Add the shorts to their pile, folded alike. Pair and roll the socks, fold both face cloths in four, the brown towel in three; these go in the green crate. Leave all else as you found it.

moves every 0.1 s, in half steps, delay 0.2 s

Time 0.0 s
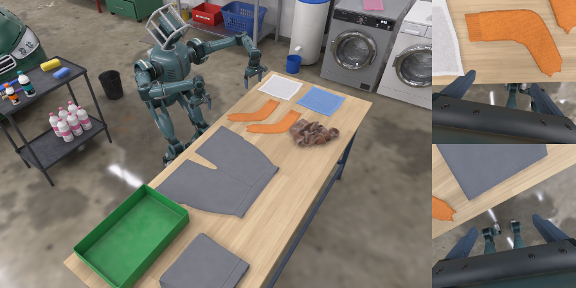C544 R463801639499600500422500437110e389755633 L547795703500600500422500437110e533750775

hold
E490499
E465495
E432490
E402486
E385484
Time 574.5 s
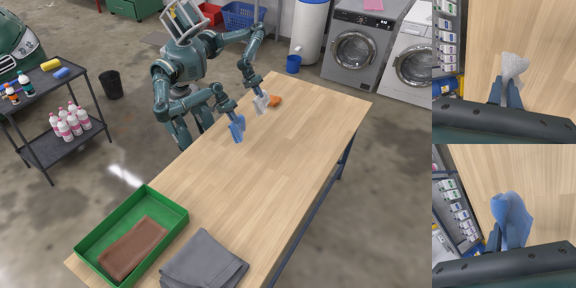C544 R512779584547582467433557548011e419743570 L552778640546582466433557548010e552716727

B500458500
B500458501
B499458501
B499459500
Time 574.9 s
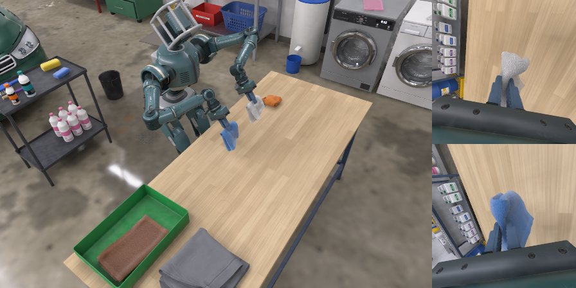C544 R501779570547582467433557548011e408743556 L541778626546582466433557548010e542716713

B500458500
B500458500
B500458500
B500459500
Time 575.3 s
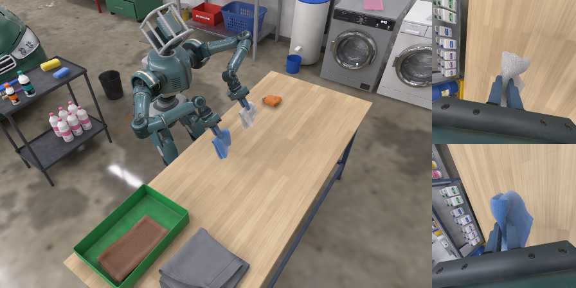C544 R490779556547582467433557548011e397743541 L530778612546582466433557548010e531716699

B500459501
B500458501
B500458500
B500458500
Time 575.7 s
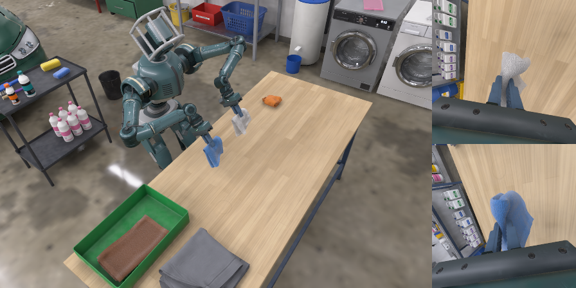C544 R480779541547582467433557548011e387743526 L519778597546582466433557547010e520716684

B499459500
B499459500
B500460500
B500459501
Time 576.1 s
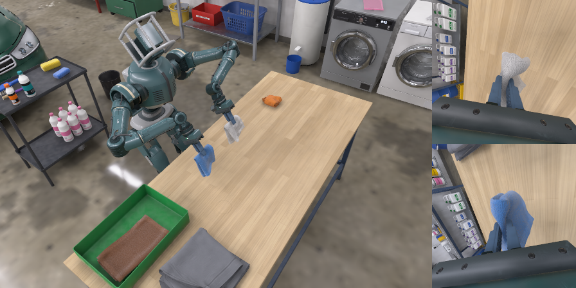C544 R469779527547582467433557548011e376743512 L509778583546582466433557547010e509716670

B500459501
B500460500
B500460500
B500460500
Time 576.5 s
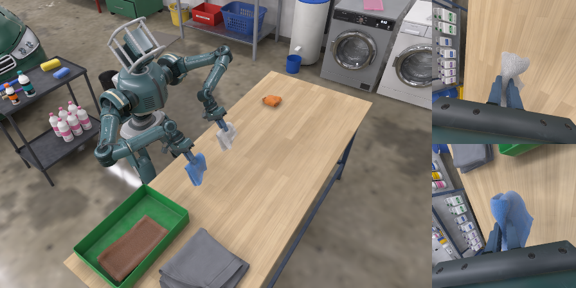C544 R458779513547582467433557548011e365743498 L498778569546582467433557547010e498716656

B500461501
B500461500
B499462500
B499462500
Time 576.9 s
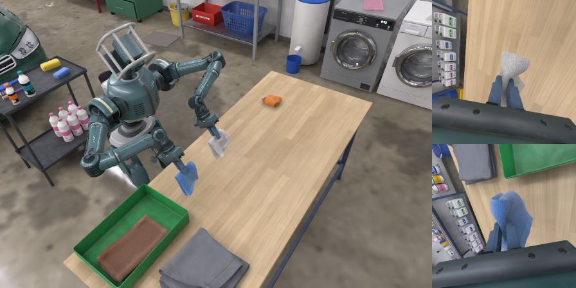C544 R448779499547582467433557548011e355743484 L488778555547582467433557547010e488716642

B500463501
B500464501
B500464500
B500464500
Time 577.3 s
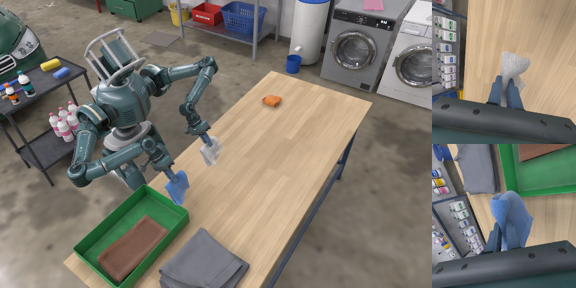C544 R438779486547582467433557547011e345743471 L478778542547582467433557547010e478716629

B500464500
B500465500
B500466500
B500467500
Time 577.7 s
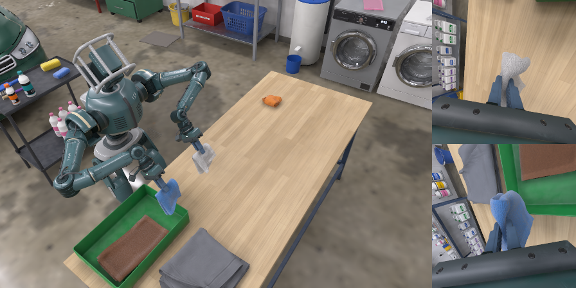C544 R429779473547582467433557547011e336743458 L469778529547582467433557547010e468716616

B500467501
B500467501
B499469500
B499470500
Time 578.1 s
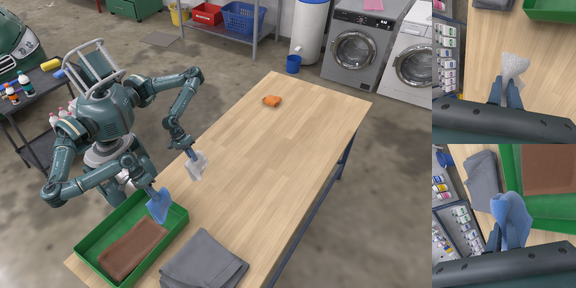C544 R420779462547582467433557547011e328743446 L460778518547582467433557547010e460716605

B500470500
B500471500
B500472500
B500472500
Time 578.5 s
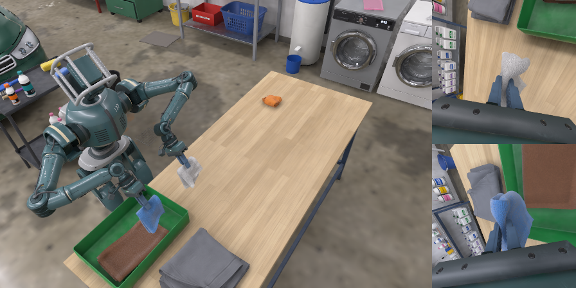C544 R412779451547582467433557547011e320743436 L452778507547582467433557547010e452716594

B500473500
B500474500
B500475501
B500476501
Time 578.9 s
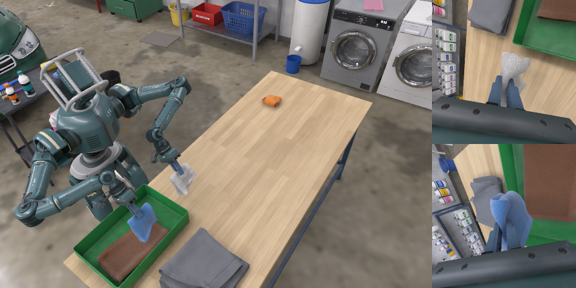C544 R405779442547582467433557547011e312743426 L445778498547582467433557547010e444716584

B500477500
B500478500
B500479500
B500480500
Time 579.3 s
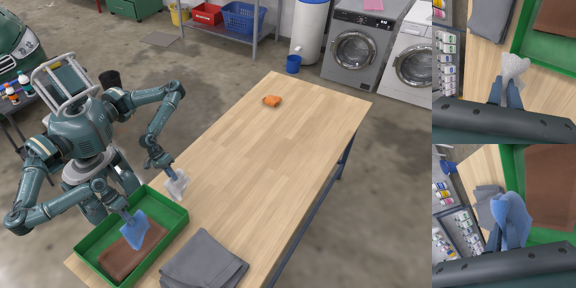C544 R399779433547582467433557547011e306743417 L439778489547582467433557547010e438716576

B500480500
B500481500
B499482500
B499484500
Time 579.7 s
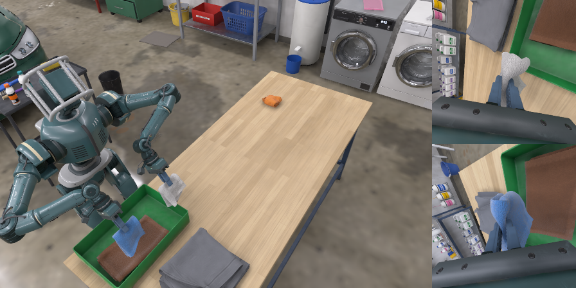C544 R394779426547582467433557547011e301743410 L433778482547582467433557547010e433716569

B500485500
B500486500
B500486500
B500487500
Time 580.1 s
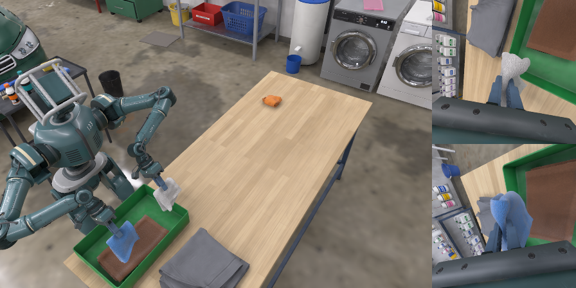C544 R389779420547582467433557547011e297743405 L429778476547582467433557547010e428716563

B500488500
B500490501
B500491501
B500492500
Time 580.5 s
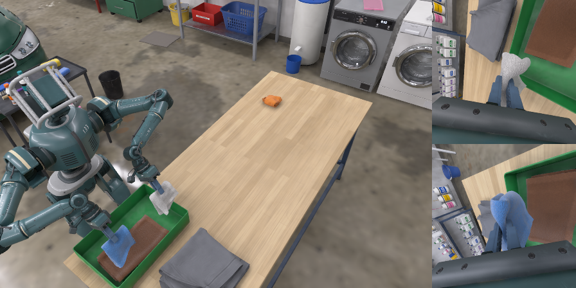C544 R386779416547582467433557547011e293743400 L425778472547582467433557547010e425716559

B500493500
B500494500
B500495500
B500496500
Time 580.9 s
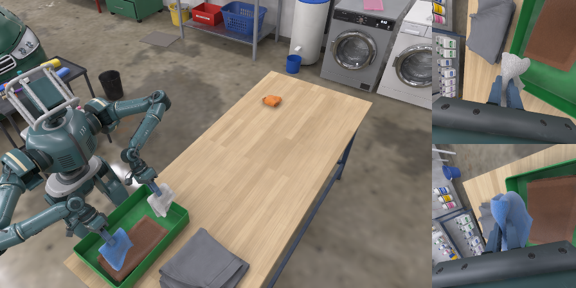C544 R384779413547582467433557547011e291743397 L423778469547582467433557547010e423716556

B500497500
B500498500
hold
hold
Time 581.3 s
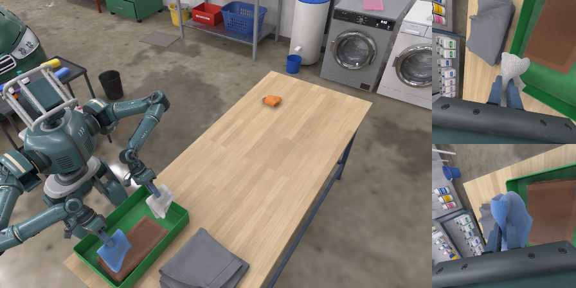C544 R383779411547582467433557547011e290743396 L422778468547582467433557547010e422716555

hold
hold
hold
hold
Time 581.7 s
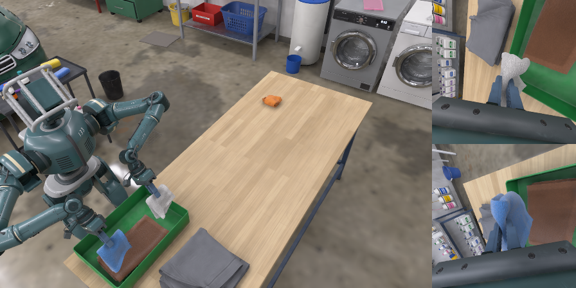C544 R383779411547582467433557547011e290743395 L422778467547582467433557547010e422716554

hold
L500500497
L501498489499500498500
L502496480
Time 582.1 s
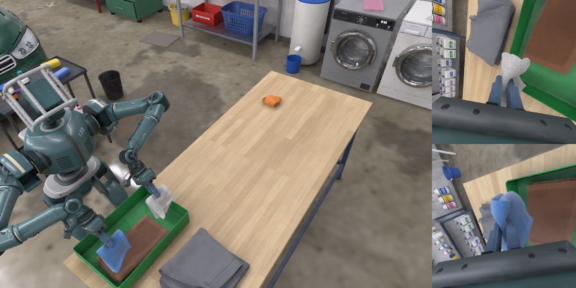C544 R383779411547582467433557547011e290743395 L422778467547582467433557547010e422716554

L501496476497502497500
L501496473499502496500
L503496472499502496500
L503496469496502495500
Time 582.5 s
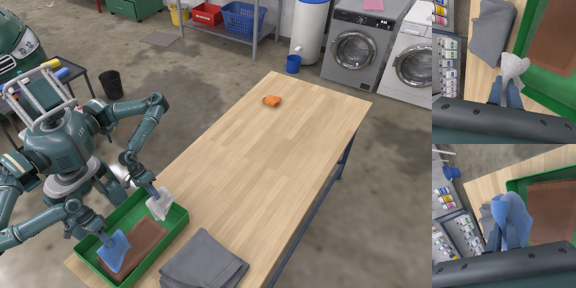C544 R383779411547582467433557547011e290743395 L423777464548581466434559546010e421716551

L503496469496500495500
L504496471496500495500
L504498471496502495500
L506500469496502495500
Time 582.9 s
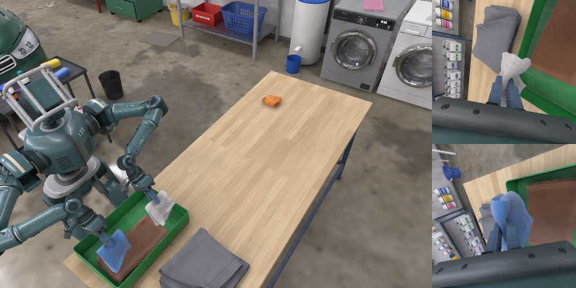C544 R383779411547582467433557547011e290743395 L423776457550579464436562546010e420716546

L508500468498502494500
L508500468498502494500
L509500470495500494500
L509500470495500494500
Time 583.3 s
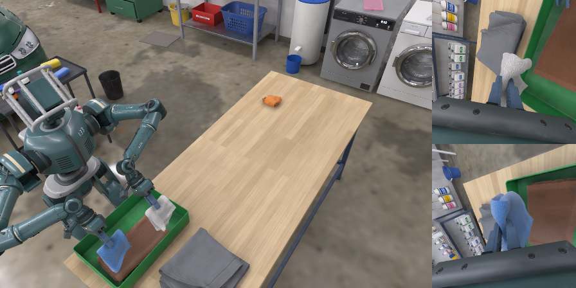C544 R383779411547582467433557547011e290743395 L425776451552576462438565545010e419717541

L513504469496500495500
L515508467496500495500e491504476
L516514466495500494500
L516514466494500492500
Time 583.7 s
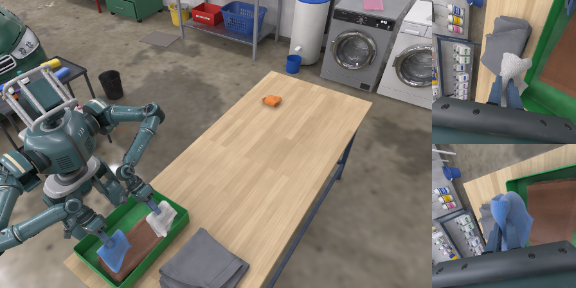C544 R383779411547582467433557547011e290743395 L427776444555573460441568543010e418719536

L512518470495502494500
L510522477495500494500
L503522485495500494500
L497522493
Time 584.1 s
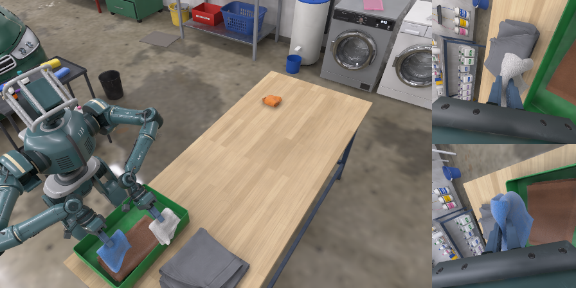C544 R383779411547582467433557547011e290743395 L431780436558569457444572541010e416723529

L491526502497500497500
L488530507
L484532513497500497500
L481534515
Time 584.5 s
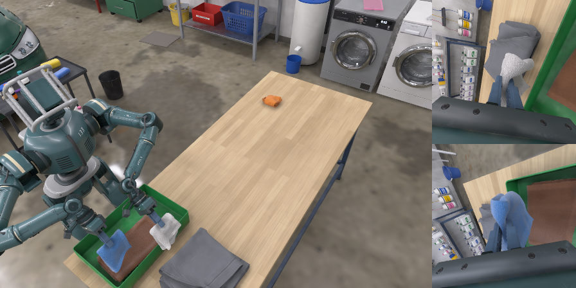C544 R383779411547582467433557547011e290743395 L430785435560566456446575539010e415725528

L480534516
L480534516500500497500e499510496
L481534515
L480532514499500498500
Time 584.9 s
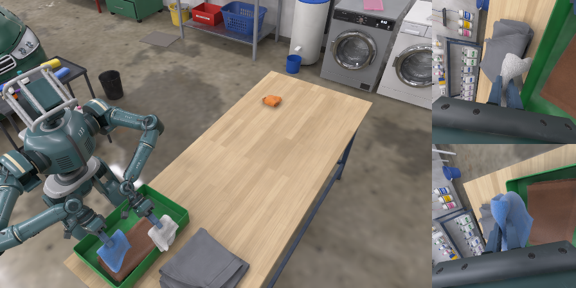C544 R383779411547582467433557547011e290743395 L426792438561565455447576538010e416729528

L480532516
L480530516
L479530515
L479530515
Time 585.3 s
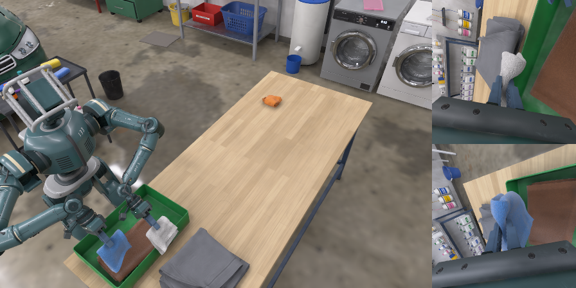C544 R383779411547582467433557547011e290743395 L422800441562564455448577538010e416732528

L477528516
L479526515
L480526516501500502500
L480524516503500503500e499510496
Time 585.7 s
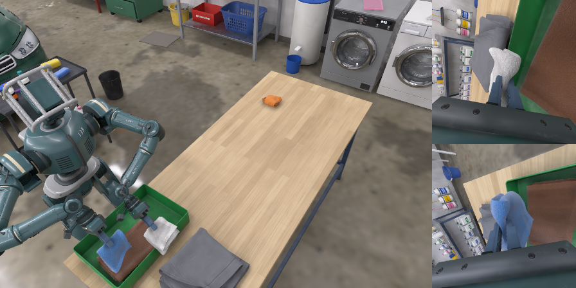C544 R383779411547582467433557547011e290743395 L417806445562564455448577538010e416736527

L480524516503500503500e498506494
L479524515503500503500
L479520515
L480518514501500502500
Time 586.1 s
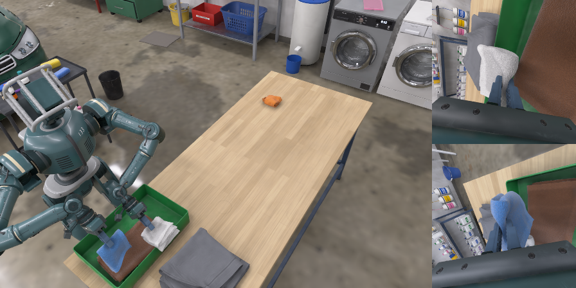C544 R383779411547582467433557547011e290743395 L413811448561566456447575539010e416738527

L480518514503500503500
L480518514
L483516514503500503500
L483514514504500505500
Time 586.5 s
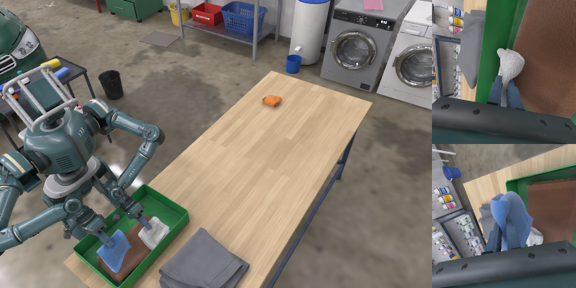C544 R383779411547582467433557547011e290743395 L408816451559568457445574540010e416741526

L483514514505500506500
L483514511503500507500
L485512510502500506500
L486510509504500505500
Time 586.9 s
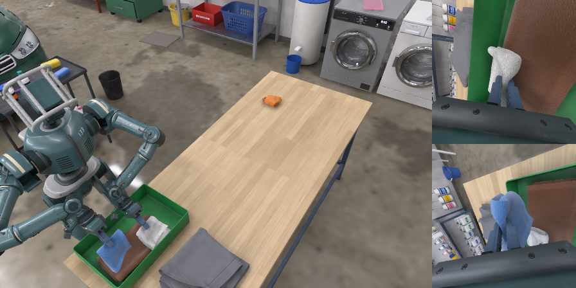C544 R383779411547582467433557547011e290743395 L404819454557571459443570542010e416744526

L492506506
hold
hold
hold
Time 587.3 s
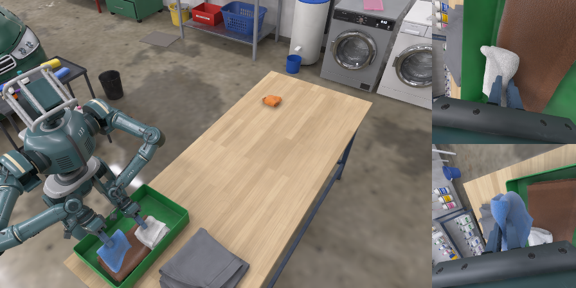C544 R383779411547582467433557547011e290743395 L402821456555573460441568543010e416744526

hold
L491504505501500502500
L485508510503500503500
L480512514504500505500
L479512515505500506500e497504497
L479512515505500509500e499500498
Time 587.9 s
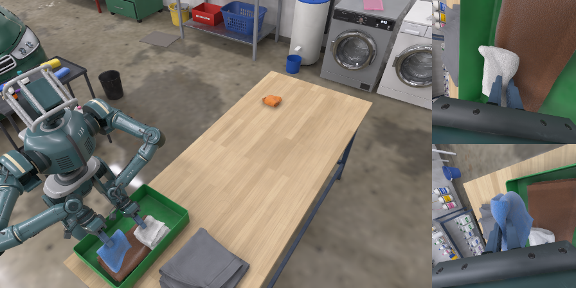C544 R383779411547582467433557547011e290743395 L400822457554574460440567544010e415745526

L480510514506500511500
L483510514508500509500
L486508511506500508500
L492504506
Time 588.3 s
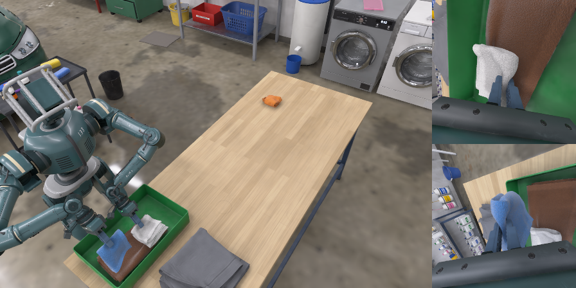C544 R383779411547582467433557547011e290743395 L396825460550578463437562546010e415745526

hold
hold
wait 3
L500500500500500500509
hold
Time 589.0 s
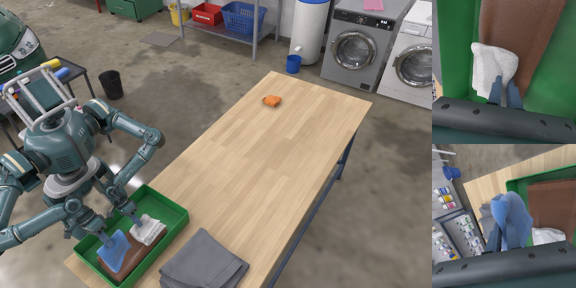C544 R383779411547582467433557547011e290743395 L394826462548581465435559548010e415746527

L500498500500500500510
L499498498500500500507
L500498500500500500507
L500498500
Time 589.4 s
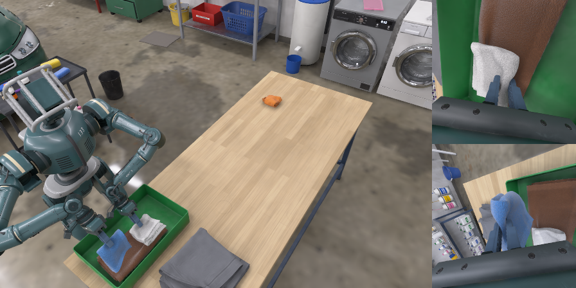C544 R383779411547582467433557547011e290743395 L394826462548581465435559548021e415746527

L500496500501500502512
L498494501
L498494501501500502506
L497494503
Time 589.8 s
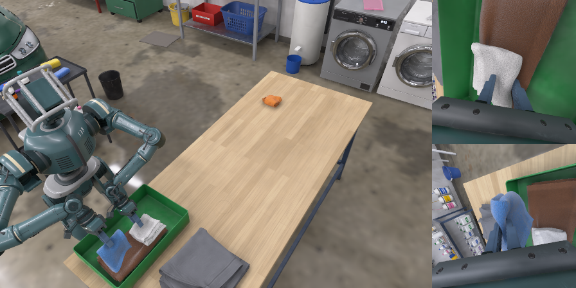C544 R383779411547582467433557547011e290743395 L394825461547581466434558548036e416745527

L495492504501500502500
L494490505
L492488506
L489484509501498502500
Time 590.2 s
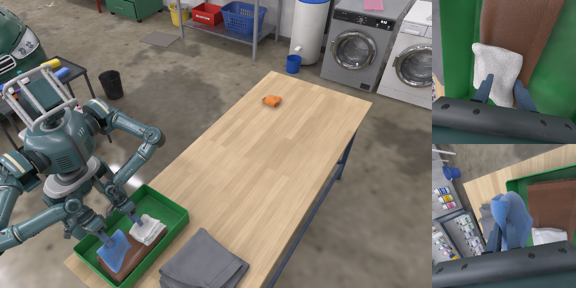C544 R383779411547582467433557547011e290743395 L393824462546582466434557548042e416745527

L488482507
L488482507
L491482508501500504503
L494480508502496509500
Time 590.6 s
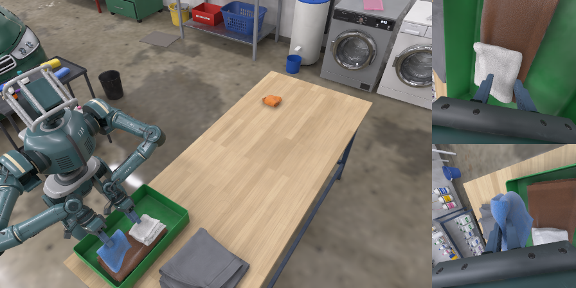C544 R383779411547582467433557547011e290743395 L391820464546583467433556548042e416742527

L494478508502494509500
L492476506502494509500
L494474505502494509500
Re500502500 L497474505503494510500e505480509
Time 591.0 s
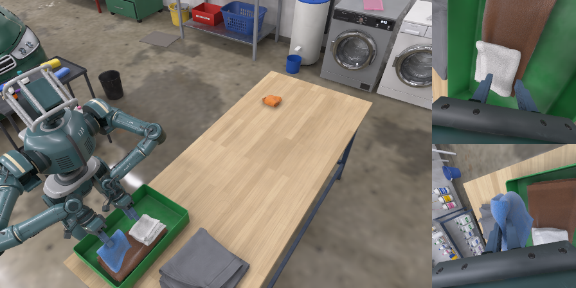C544 R383779411547582467433557547011e290743395 L389816465543585469429553547045e417741529

L498480504503496507500
hold
L500498500
hold
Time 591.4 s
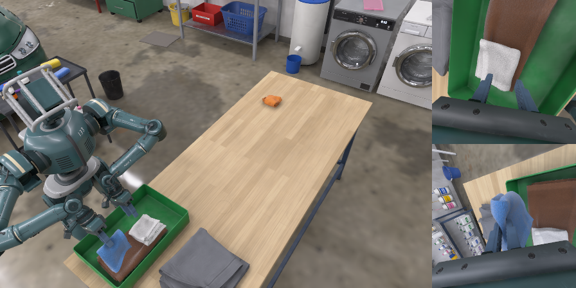C544 R383779411547582467433557547011e290743395 L388811466538588472424547545045e418737531

hold
R504500502499500498500 L505492503498492504503
R508500501497502497500 L510484510498486507506
R511502501498502494500 L516480513498484510500
R511502501497502493500 L516480513498484510504
